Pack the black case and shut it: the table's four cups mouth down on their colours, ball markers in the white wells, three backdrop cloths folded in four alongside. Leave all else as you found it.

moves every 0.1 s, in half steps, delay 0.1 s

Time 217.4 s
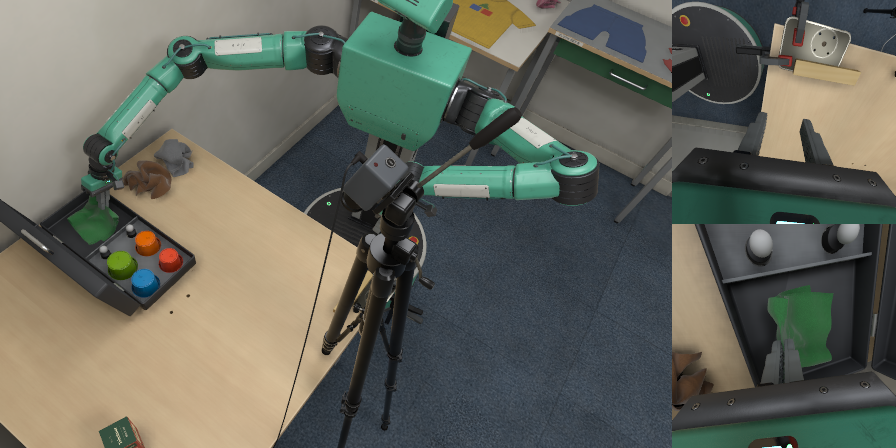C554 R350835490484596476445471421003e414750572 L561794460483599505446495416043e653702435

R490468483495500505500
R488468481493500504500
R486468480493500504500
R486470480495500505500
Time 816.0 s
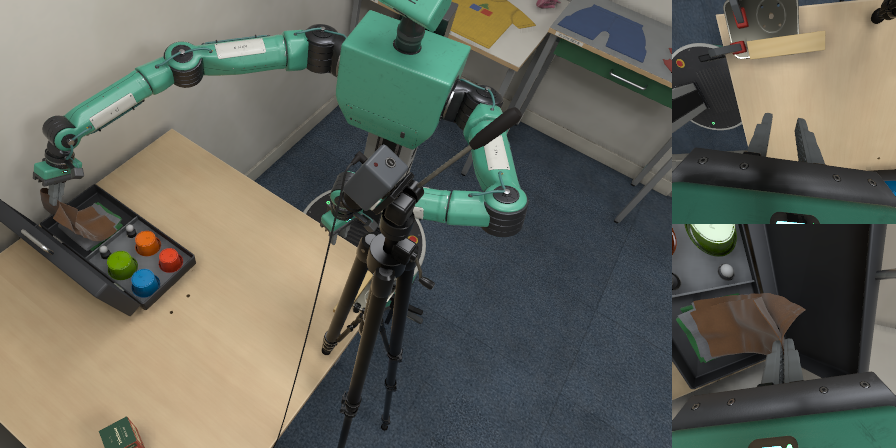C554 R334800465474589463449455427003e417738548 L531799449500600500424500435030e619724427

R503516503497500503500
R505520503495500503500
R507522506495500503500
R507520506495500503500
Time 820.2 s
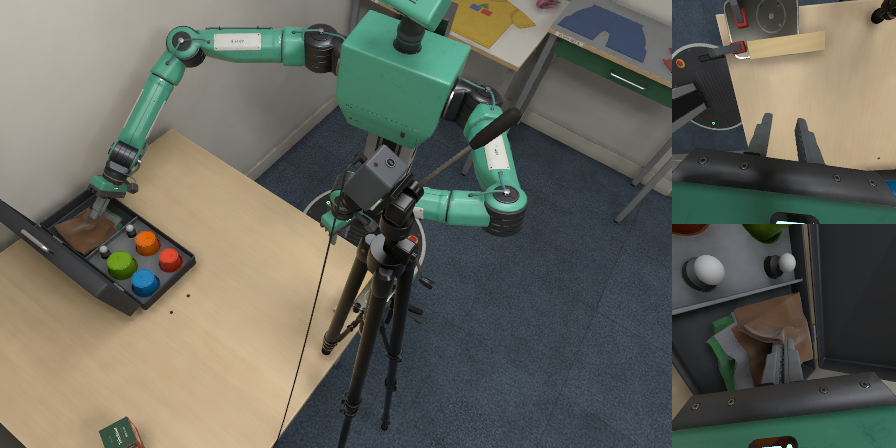C554 R348835479458567439462426445003e413747579 L531799449500600500424500435030e619724427

R503508503495500503500
R502508507495500503500
R502506507497500503500
R500506506497500503500
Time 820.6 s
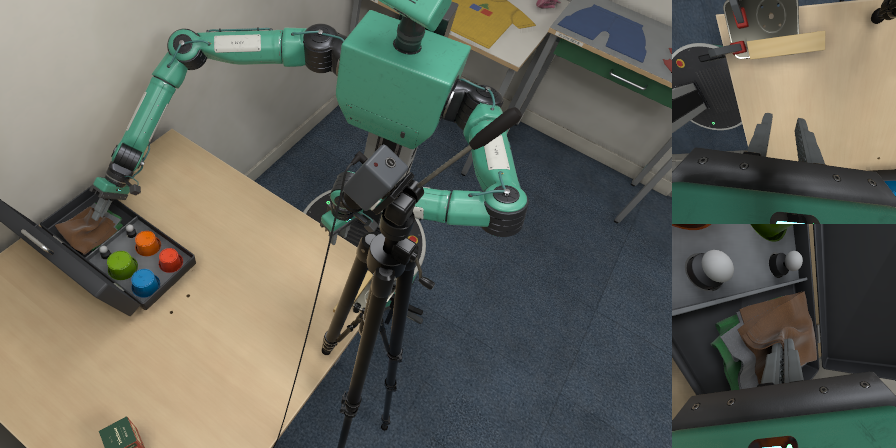C554 R348837479456565437463424447003e413751581 L531799449500600500424500435030e619724427

R499506506
R498506508498500501500
R499504506498500501500
R498504508498500501500
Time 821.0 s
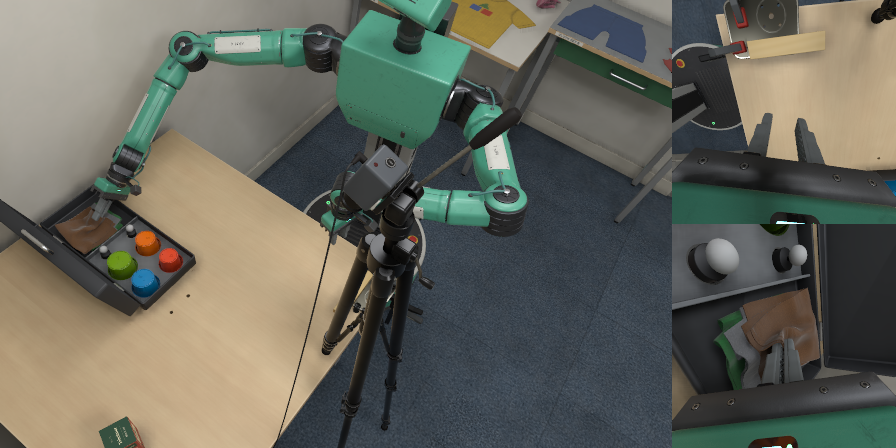C554 R347839480456563436464422448003e414753582 L531799449500600500424500435030e619724427

R498504508498500501500
R499502506
R501500504
R503500503500500502500
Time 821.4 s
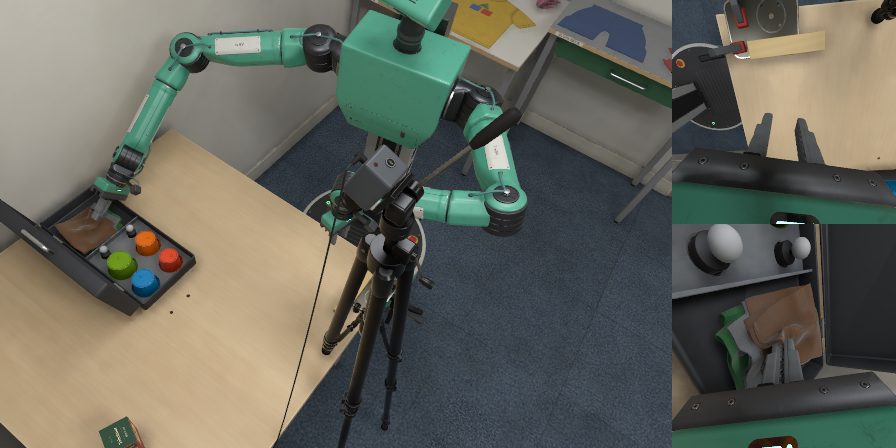C554 R346840482455562435465422449003e414754582 L531799449500600500424500435030e619724427

hold
hold
hold
R502496500500500500510
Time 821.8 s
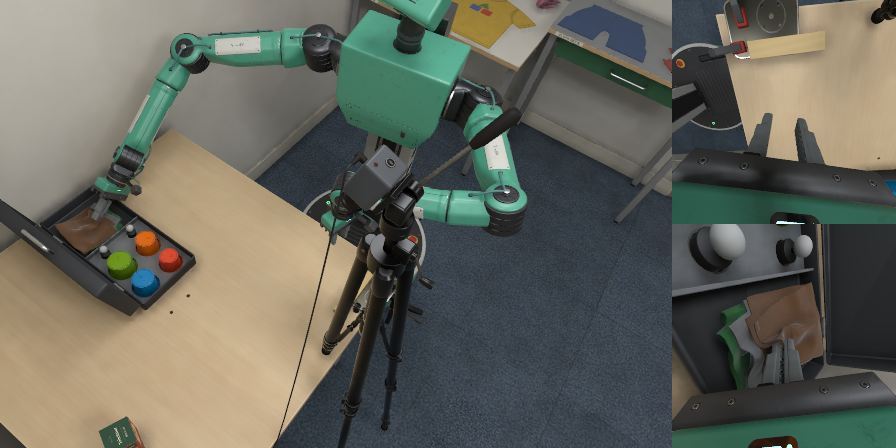C554 R346841482455562435465421449003e414755582 L531799449500600500424500435030e619724427

hold
R504496501
hold
hold
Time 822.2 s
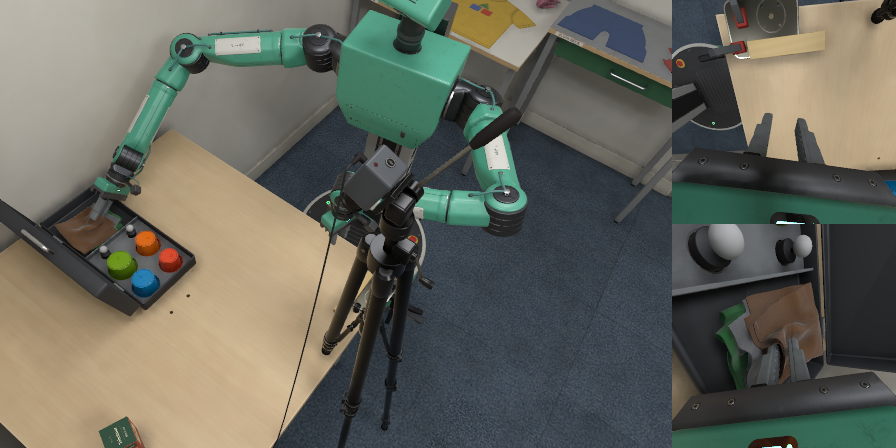C554 R346840482455562435465421449013e414754582 L531799449500600500424500435030e619724427

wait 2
R507496504
R508494508
R511494513498502500500
R514492512
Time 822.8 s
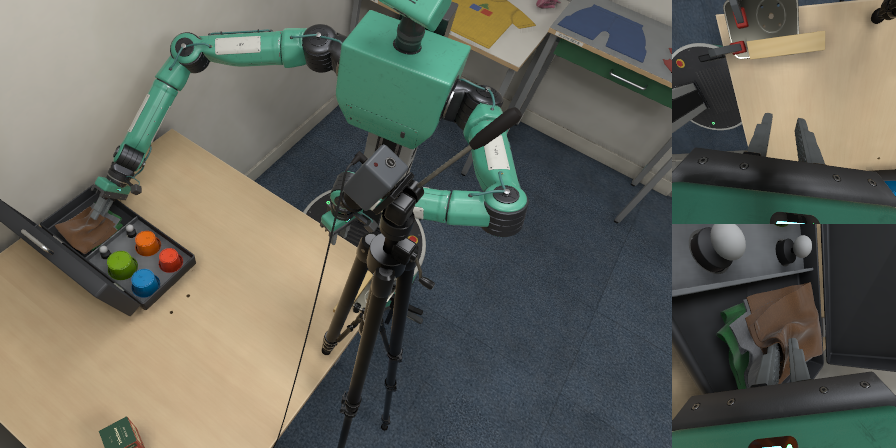C554 R346840483455562436465421449013e414755585 L531799449500600500424500435030e619724427

R513492514500500500500
R513488514
R513488514502500499500
R515488514
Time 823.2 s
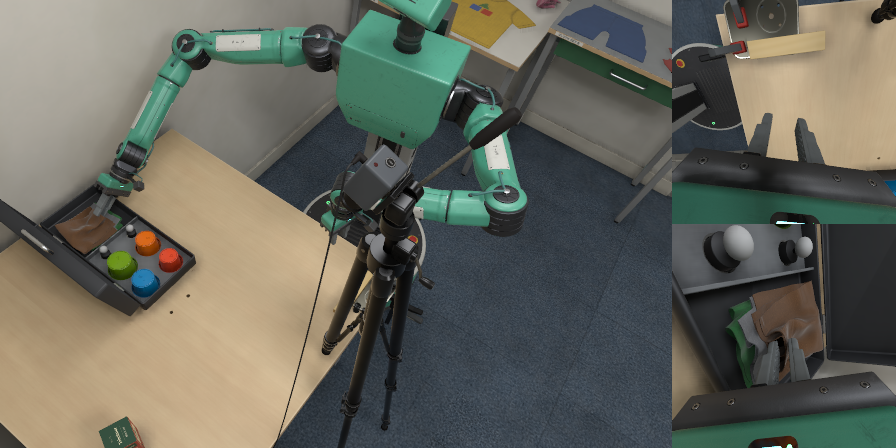C554 R348839485455562436464421449013e414754589 L531799449500600500424500435030e619724427

R514482518505500497500
R516480518507500496500e495466503
R516476518507500496500
R518474519510500494500
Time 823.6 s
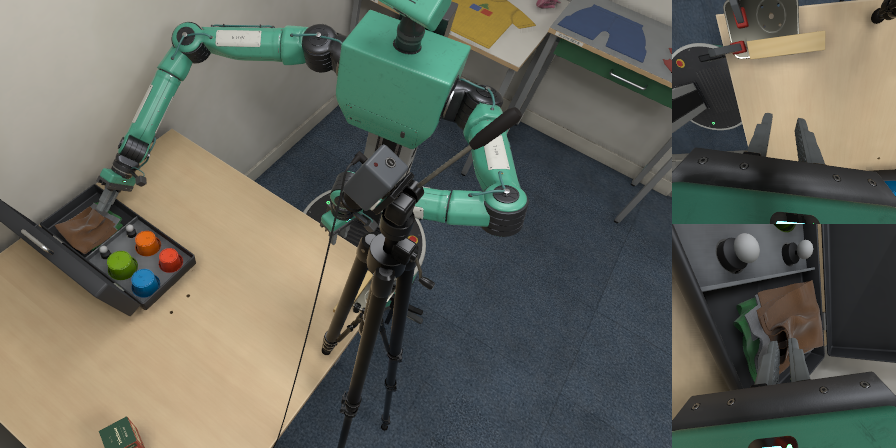C554 R351835489457565438462424446013e414748592 L531799449501600500424500435030e619724427

R518472519510500492500
R518464519513500489504
R520460519517500488500
R522454518522500487503
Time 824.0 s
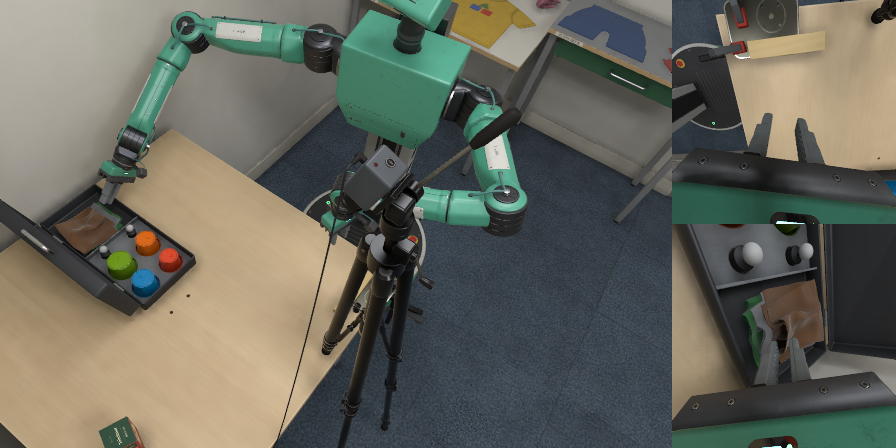C554 R354830493461573444458432440017e414743596 L531799449501600500424500435030e619724427

R520452517522500485500
R521450516520500484504
R520450517520500484500
R518456517520500486500
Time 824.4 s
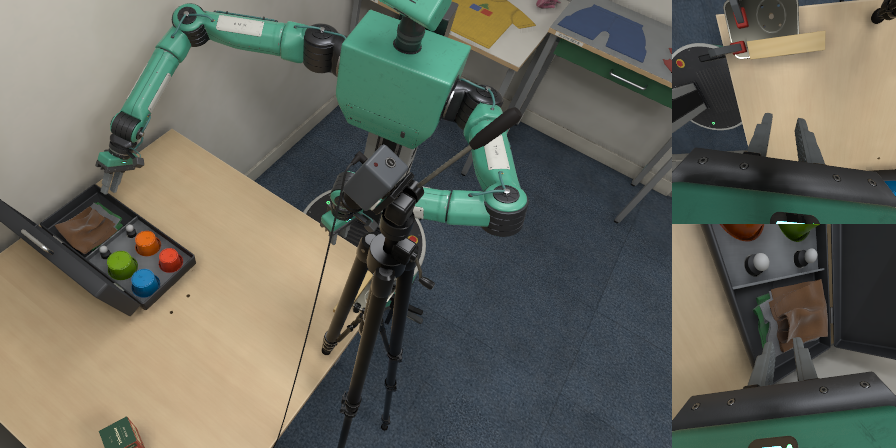C554 R358820496469584456451446431024e414740598 L531799449501600500424500435030e619724427

R516464512517500490500
R510476509512500493500
R505486503
hold
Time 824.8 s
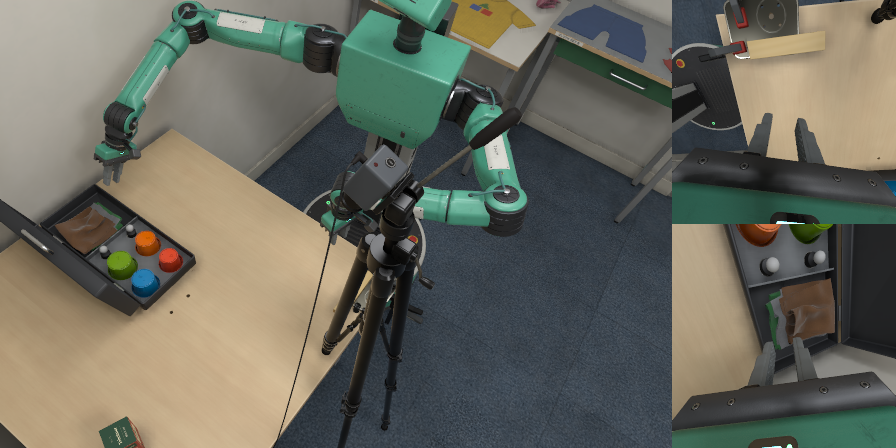C554 R360814499475591465448458426024e414738598 L531799449500600500424500435030e619724427

hold
R503496503
R501498511 L501498504 B501500502
R500498523500502500500 L498498510500502500500 B503500505
R499498535 L494498517500504500500 B505500508
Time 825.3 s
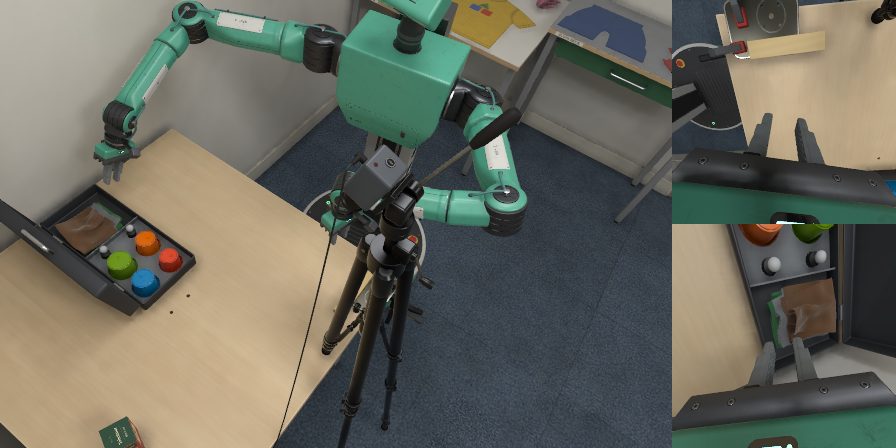C554 R360814499476591465448458426024e414738598 L531799450500600500424500435030e619724427

R499496547500504500500 L488500522500506500500 B507500511
R497496561500506500500 L487500526500506500500 B509499514
R498496574500508500500 L486498532500506500500 B511499517
R496498581500508500500 L483498535500508500500 B513499519
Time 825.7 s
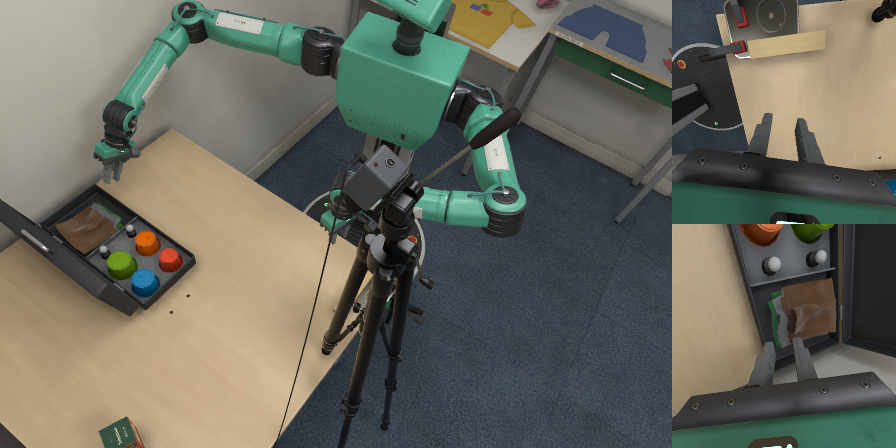C554 R360814499476591465448458426024e414738599 L531799450501600500423501436030e618724425

R497498588500508500500 L480498538500508502500 B514500521
R498496590500508500500 L480498538500508502500 B514500522
R497496594500510500500 L480498540500510500500 B514499523
R497496596500510500500e530504569 L481498543500510500500 B515499523
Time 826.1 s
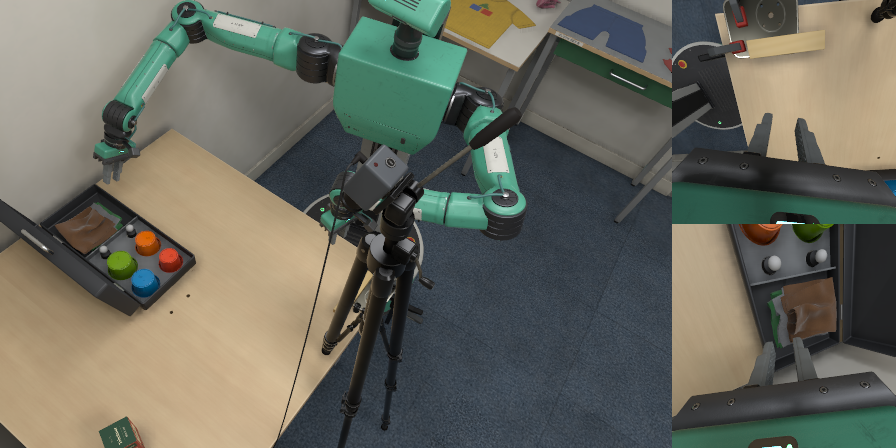C554 R360814499476590465448457426024e414738599 L531799450500600500424500436030e618724423

R495498596500510500500e532508568 L479498542500508500500 B515499523
R496498592500508500500e531508566 L480498540500508500500 B514500522
R497496586500508500500e531508559 L483498537500508500500 B513499521
R498498580500508500500 L485498535501508502500 B512500520
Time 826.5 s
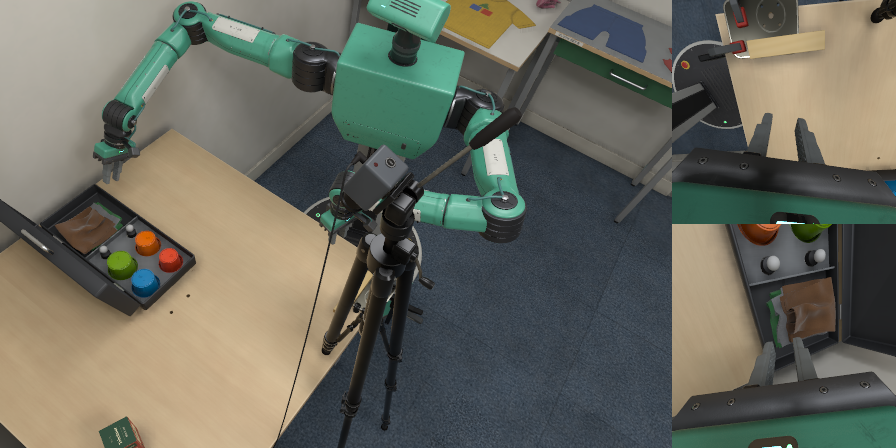C554 R360814499476590465448457426024e416740598 L531799450501600500424501435030e617724421

R497496569500506500500 L486498530501506502500 B511500517
R498498559500506500500 L487500526500506500500 B510500514
R499496545 L491498520 B508499511
R500498533500504500500 L492498515500504500500 B505499508
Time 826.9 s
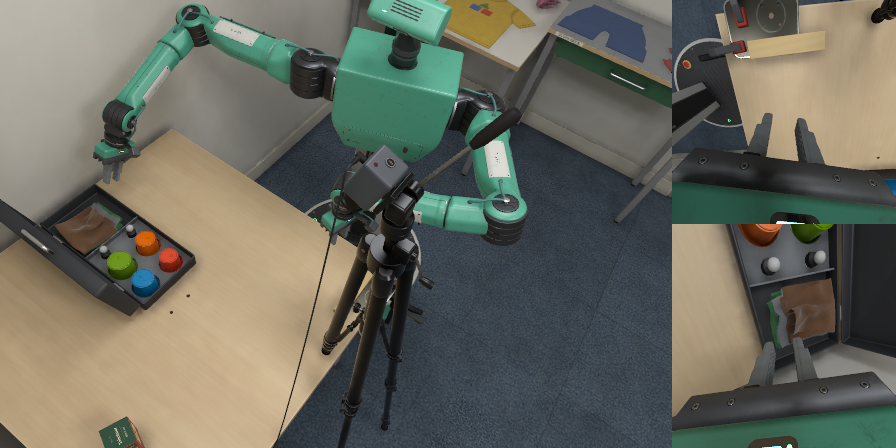C554 R360814498476590465448457426024e417740597 L531799449500600500424500435030e617724420

R501498519 L498498510 B502500505
R502496509
hold
hold
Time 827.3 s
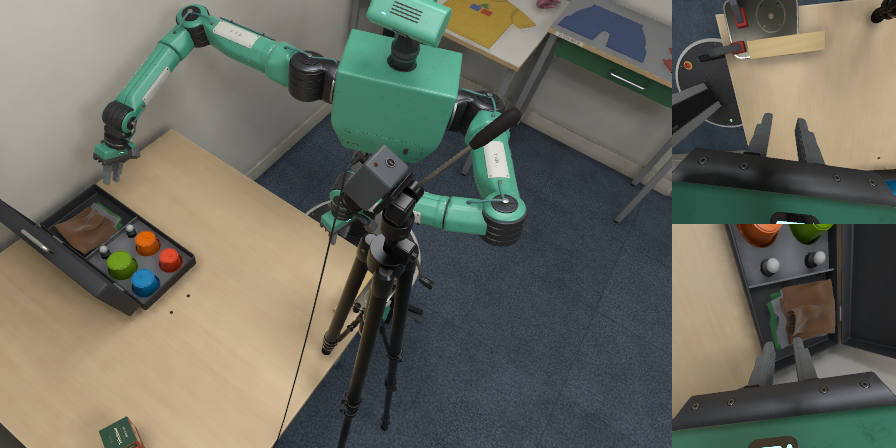C554 R360814498476590465448457426024e418740596 L531799449500600500424500436030e617724420

hold
hold
hold
hold
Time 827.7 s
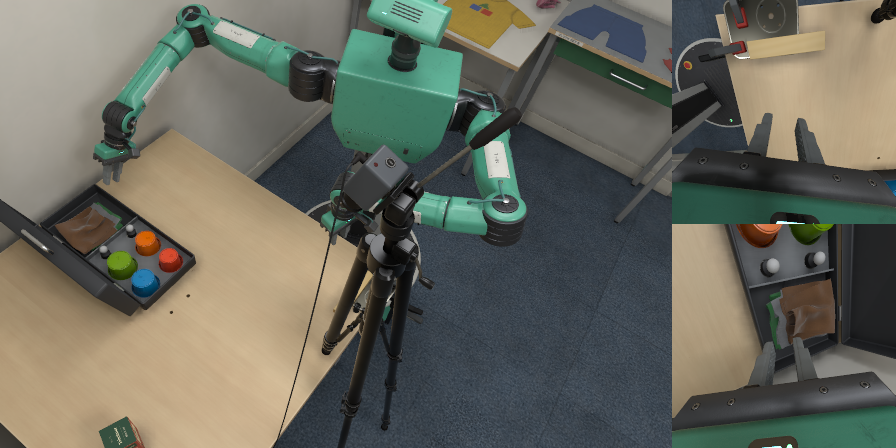C554 R360814498476590465448457426024e418740596 L531799449500600500424500436030e617724420

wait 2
Re499510498 Le498506501
R502496500e500518500 L502496500
Re501524502 Le500510502
Re501526502 Le500512502
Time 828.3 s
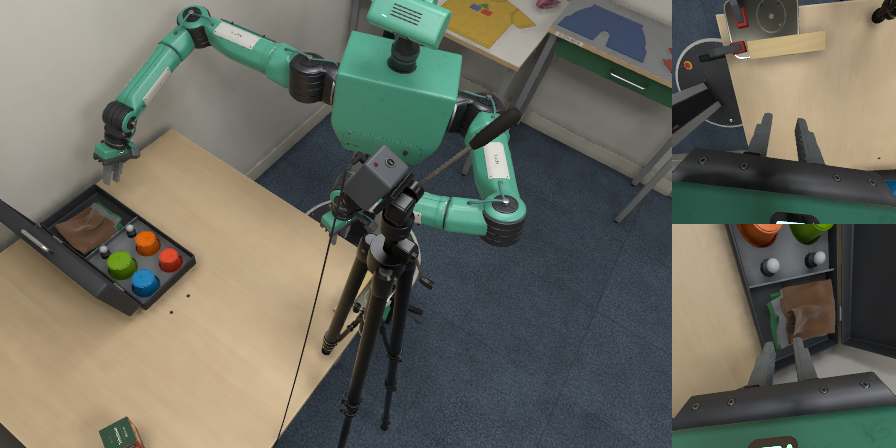C554 R360814498476590465448457426024e418743597 L531799449500600500424500435030e618725420

Re501530502 Le501516502
Re501534502 Le501516502
Re501536502 Le501516502
Re500534500 Le501516504
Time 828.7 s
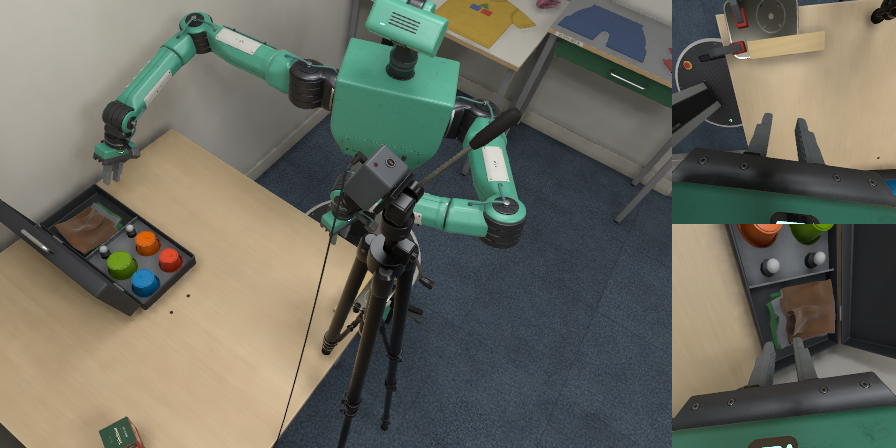C554 R360814498476590465448457426024e419750598 L531799449500600500424500435030e619728421

R501496502e500540500 Le501520504
Re500542500 Le501522504
Re500542500 Le501522504
Re499540498 Le501522504
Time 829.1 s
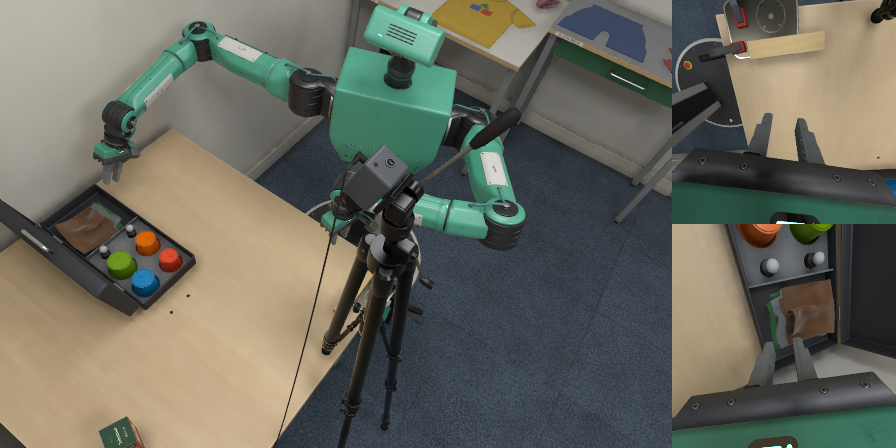C554 R360814498476590465448457426024e419758599 L531799449500600500424500436030e620732421

R502498500e499540498 Le501520504
Re497538495 Le500520506
Re497542495 Le500522506
Re497546495 Le500524506
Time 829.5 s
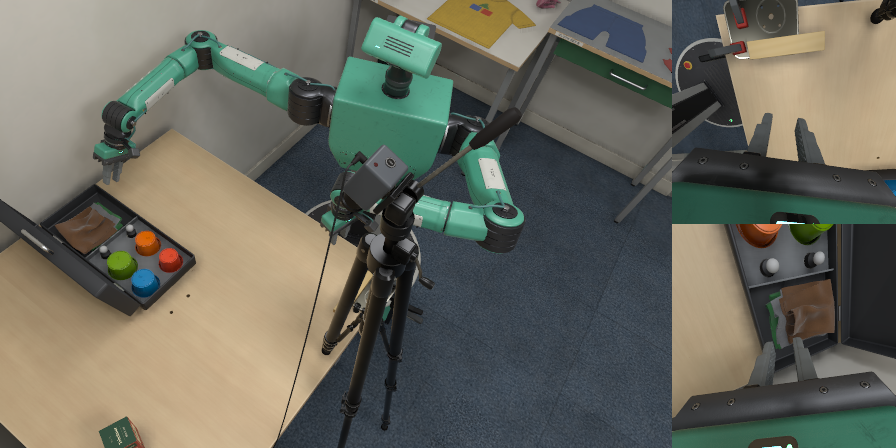C554 R360814498476590465448457426024e419767599 L531799449500600500424500435030e620737423

Re496546493 L502498500e500524506
Re496542493 Le499522506
R502498500e496532493 L502500500e499518504
Re497522495 Le499514504
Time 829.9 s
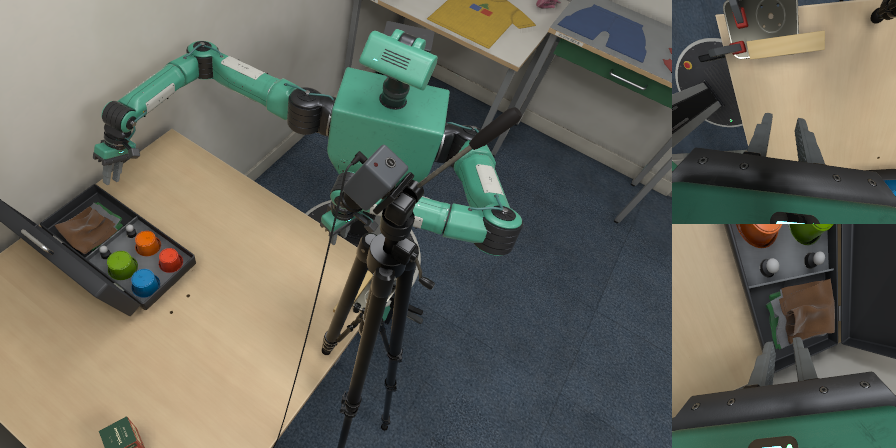C554 R360814498476590465448457426024e419775598 L531799449500600500424500436030e621741424

hold
Re497512495 Le498508501
hold
hold
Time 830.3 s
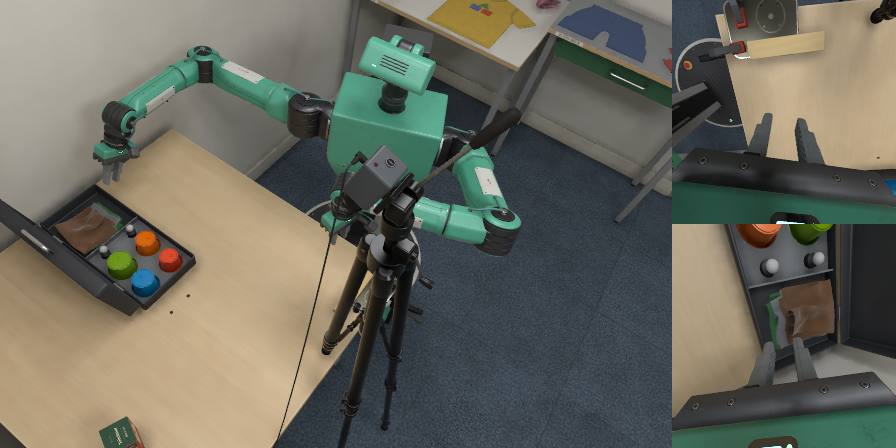C554 R360814498476590465448457426024e419778598 L531799449500600500424500436030e621742424

hold
hold
R502504500496506499500
R500508500491512496500
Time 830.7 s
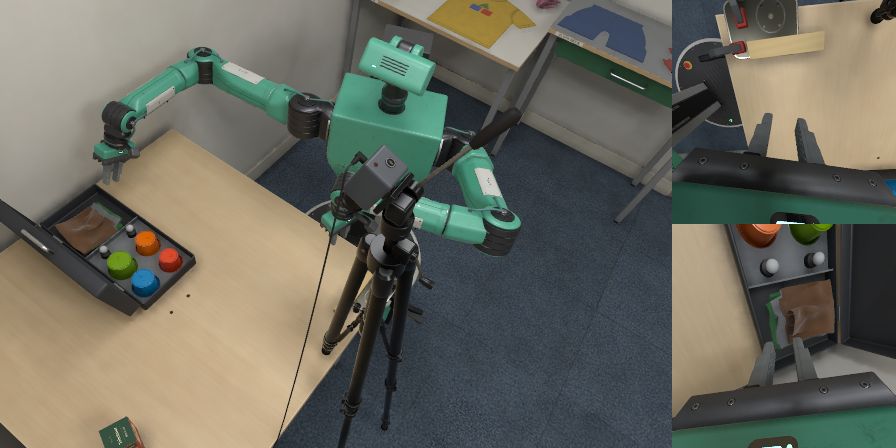C554 R360814498476590464447457427024e419778598 L531799449500600500424501435030e621742424

R498512501485520492500
R496512501482526491497
R496514499479526493500
R497514497479526493500
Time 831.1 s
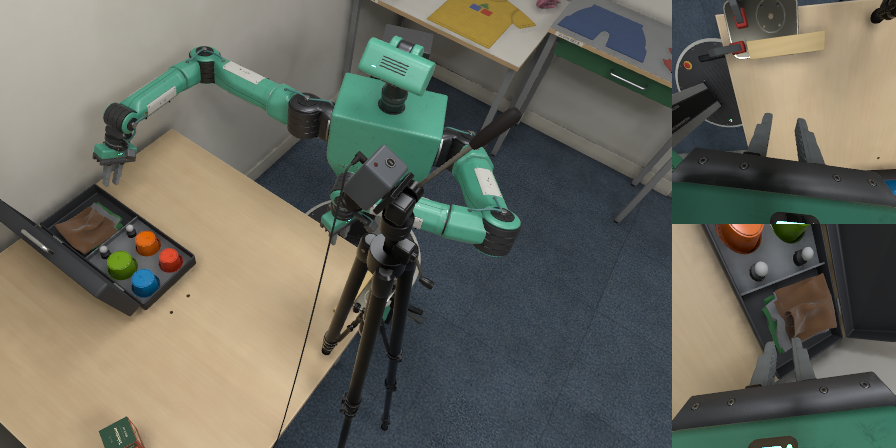C554 R359817498474587458433452443021e421779601 L531799449500600500424501436030e621742424

R496514499480528491500e508514510
R496514499480526491500e508514510
R496514499480526491500e508510510
R496514501480528491496e508508510
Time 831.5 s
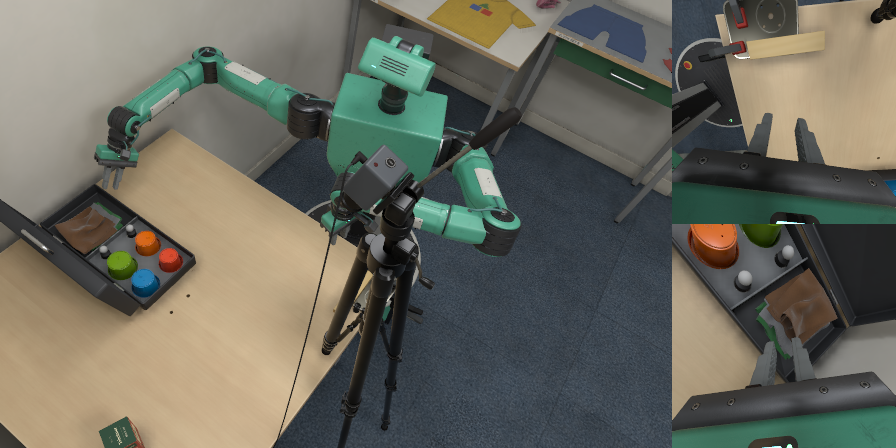C554 R358821497471582451421451464021e423781604 L531799449500600500424501436030e621742424

R494512500482528491500e508510510
R494512500479526493500e508514508
R496514499480526491500
R496514501480526491497
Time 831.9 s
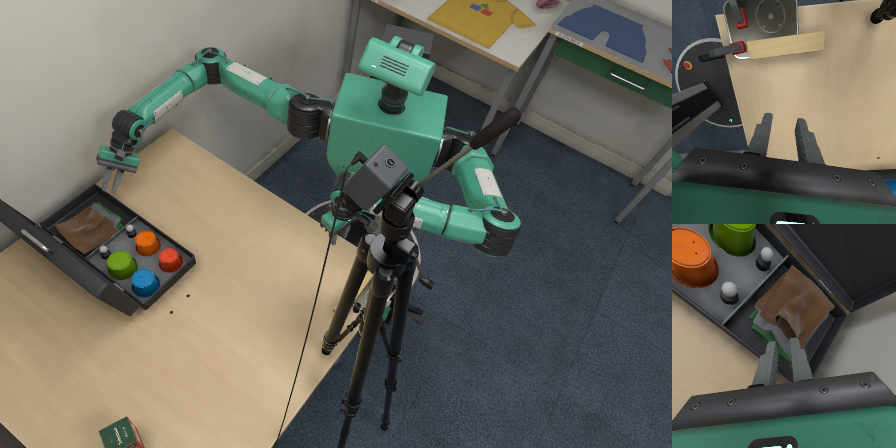C554 R356824497466577445413453488017e425783606 L531799449500600500424501435030e621742424

R496516501482526491500
R494514499482526491500
R494514499480526491500
R494514499478524488500
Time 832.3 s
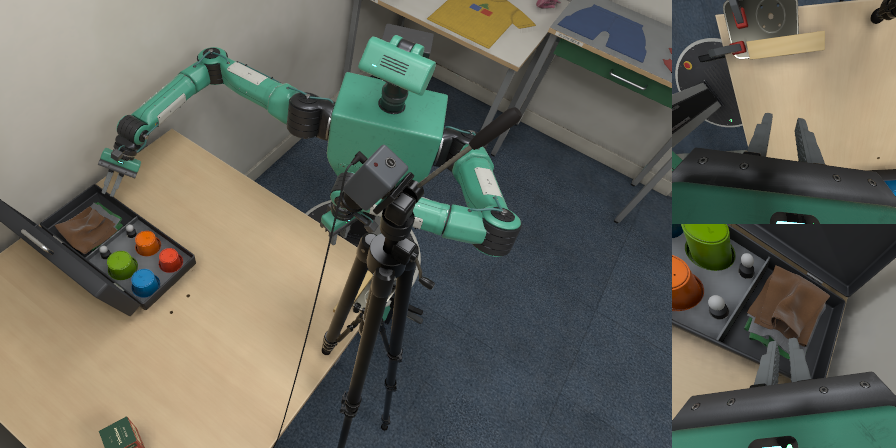C554 R354828497461571442409459511014e426785607 L531799449500600500424501435030e621742424

R495518497476522488500e505522503
R495520497477522486500
R495518495477522486500
R495516495477520486500
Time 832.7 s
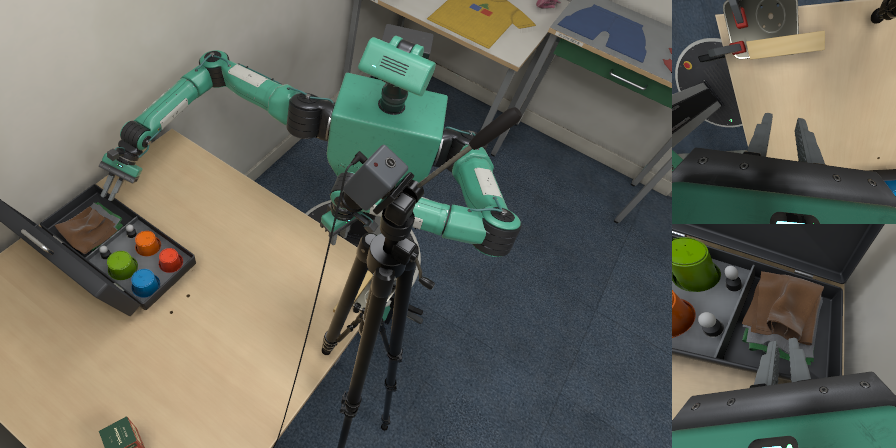C554 R353832496458565437409472532014e427789608 L531799449500600500424501436030e621742424

R495518495477520486500
R493520494477520486500
R493520494477520486500
R495518495477520486500
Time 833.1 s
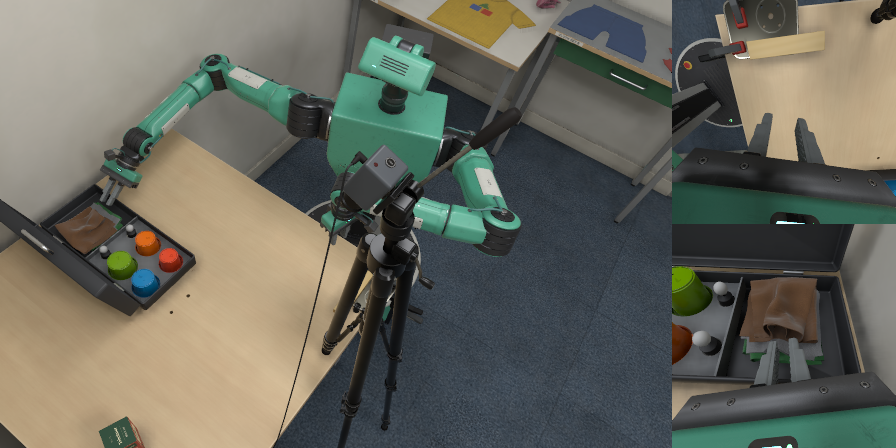C554 R351837494455559433413488548014e428792608 L531799449500600500424501435030e621742424

R497514497480518489500e505530497
R497508497485514492500
R499504498
hold
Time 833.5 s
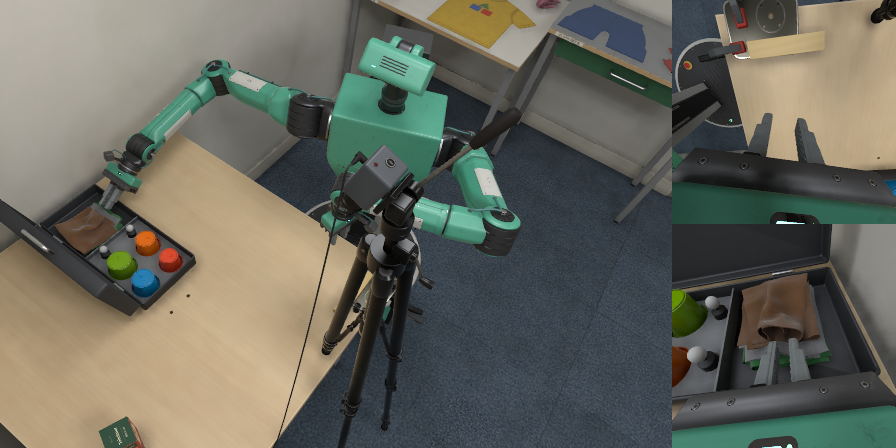C554 R350839493452554431418500557014e429797607 L531799449500600500424501436030e621742424

R504498501500500500500
hold
R501496502500500498500
R500496502504500493500
R500498500506498485500
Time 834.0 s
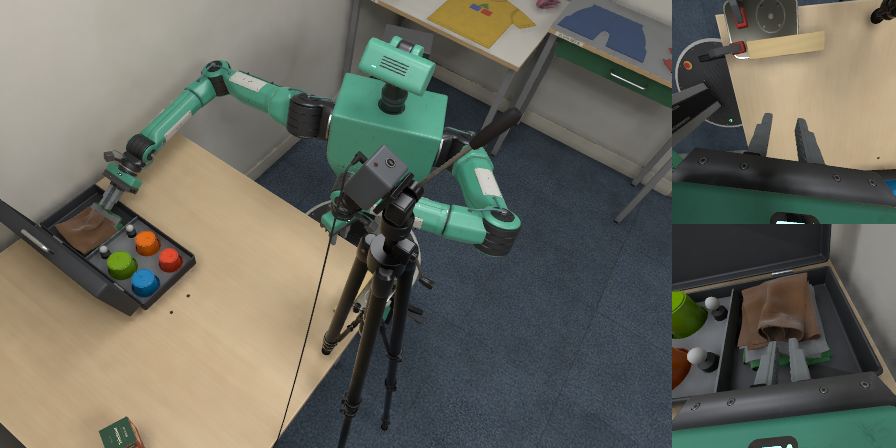C554 R350840493453555431418500557014e428796607 L531799449500600500424501435030e621742424

R499498496510498478500
R497498497513498472500
R499496496516496471500
R501496496514496470500
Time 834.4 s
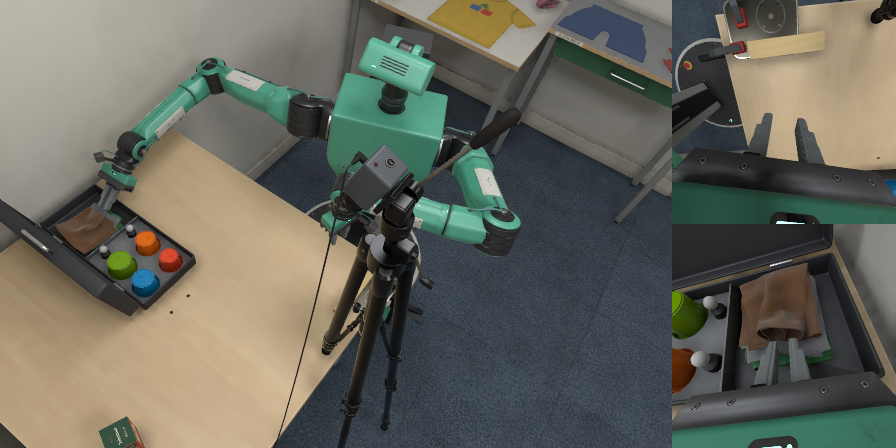C554 R349840492464567435418510556014e423791602 L531799449500600500424501435030e621742424

R501498496514498470500
R500500498513498474500
R499500496508498484500
R497502495
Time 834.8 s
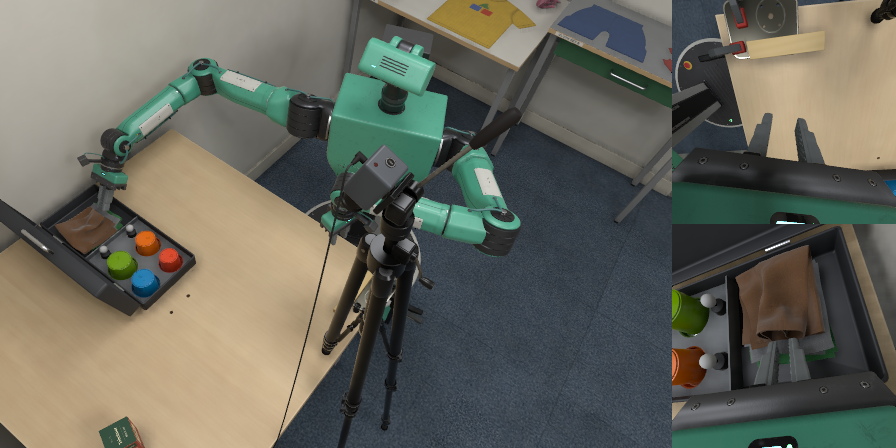C554 R349840491480579441420521556014e418788595 L531799449500600500424501436030e621742424

R497504495502500499500
R499504496
R499506496
R497506497
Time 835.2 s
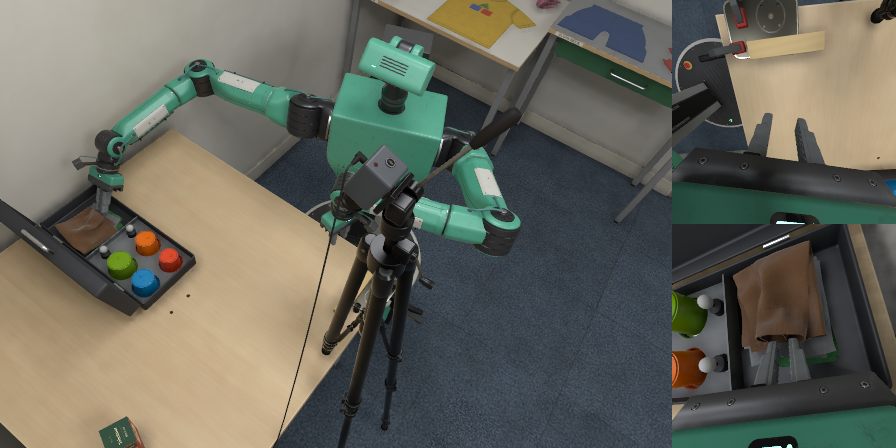C554 R348841490481580443420521556014e417787593 L531799449500600500424501436030e621742424

R497502495e495506488
R498500493
R498498493
R497498495
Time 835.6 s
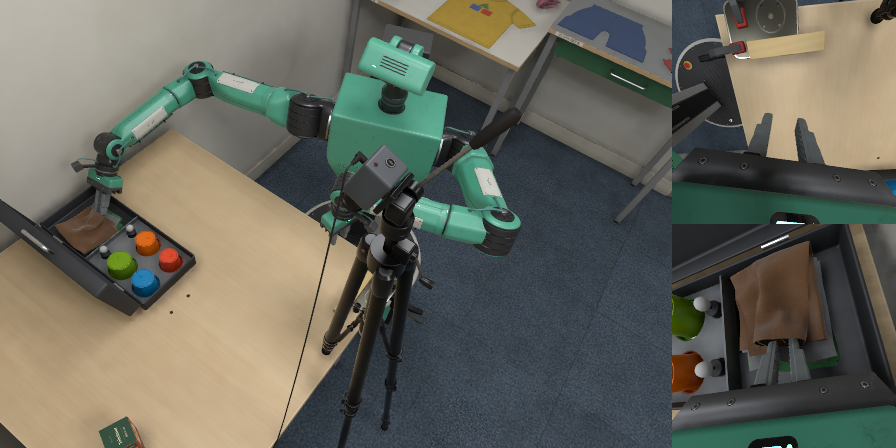C554 R347843489481580443420521556014e416788592 L531799449500600500424501435030e621742424

R497496495
R499498496
R500498498
hold
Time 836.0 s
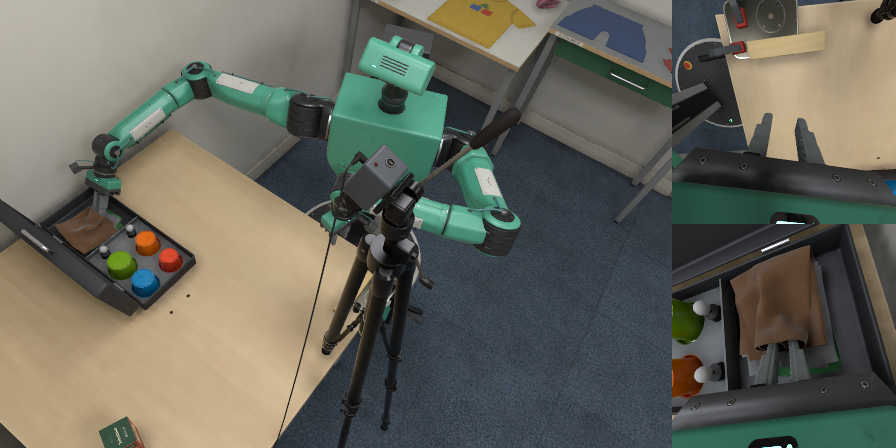C554 R346843487481580443420521556014e416787591 L531799449500600500424501435030e621742424

R501496502500500500497
hold
hold
hold
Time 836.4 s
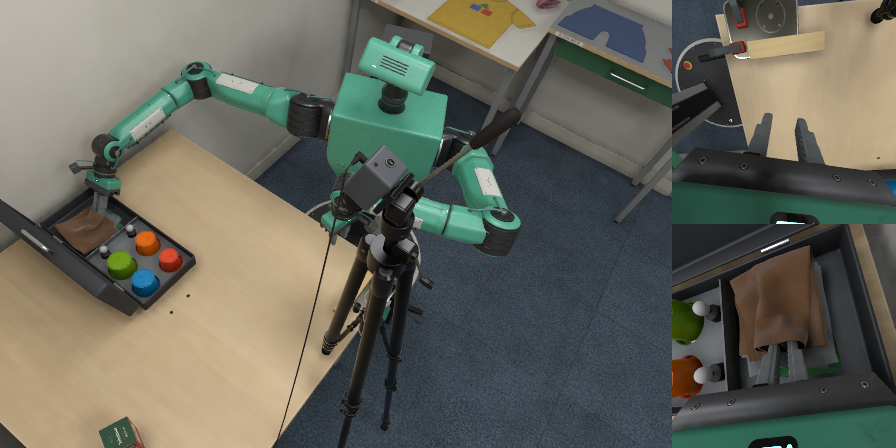C554 R346843487481580443420521556011e416787591 L531799449500600500424501435030e621742424

hold
R502496500499500504500
R500496498496500507500
R499496498493502511500
R499494496491504512500
R499494496490504514500
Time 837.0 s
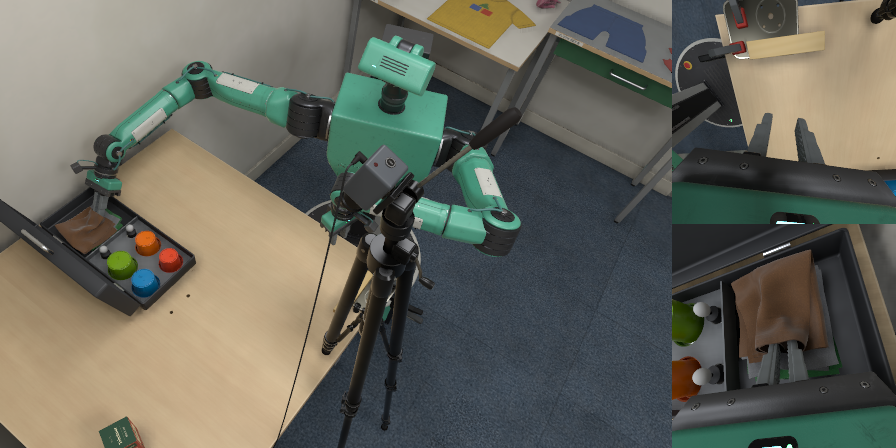C554 R346843487476577440419519556011e417788593 L531799449500600500424501435030e621742424

R500494494490502514500
R497496495490502514500
R497496495492502516500
R499496498492502516500
